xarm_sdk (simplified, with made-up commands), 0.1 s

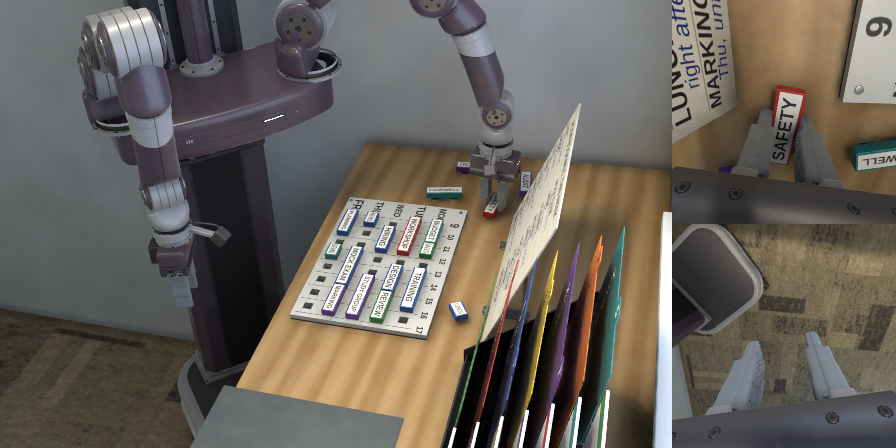R 317 -187 78, 0 0 -100, 90 -43 0, 42. L 280 488 11, 0 -1 -100, -77 -63 1, 24. Base. Camera 1584 -374 1106, -75 29 -59, 41 91 -8
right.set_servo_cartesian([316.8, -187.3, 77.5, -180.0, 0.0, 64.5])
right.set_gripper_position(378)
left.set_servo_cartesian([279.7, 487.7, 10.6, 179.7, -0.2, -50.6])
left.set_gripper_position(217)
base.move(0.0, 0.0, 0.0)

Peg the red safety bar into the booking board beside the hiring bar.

right.set_servo_cartesian([317.0, -187.1, 77.5, -180.0, -0.1, 64.5])
left.set_servo_cartesian([279.3, 487.4, 11.5, 179.7, -0.2, -50.6])
left.set_gripper_position(128)
